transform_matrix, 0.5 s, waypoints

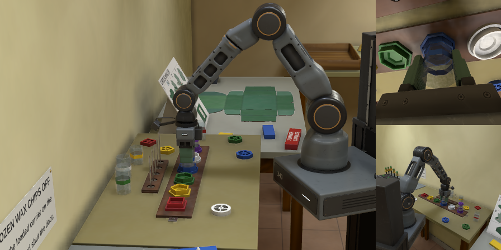R 436 -181 58, 0 0 -100, -40 -91 0, 44. Base. Camera 955 1569 758, -27 -91 -31, -95 30 -3
matrix: 0.915 -0.404 0.000 0.436 -0.404 -0.915 0.003 -0.181 -0.001 -0.003 -1.000 0.058; gripper: 0.044
base: 0.000 0.000 0.000

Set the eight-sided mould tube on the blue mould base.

matrix: 0.915 -0.405 -0.002 0.435 -0.404 -0.915 0.005 -0.181 -0.003 -0.004 -1.000 0.062; gripper: 0.034
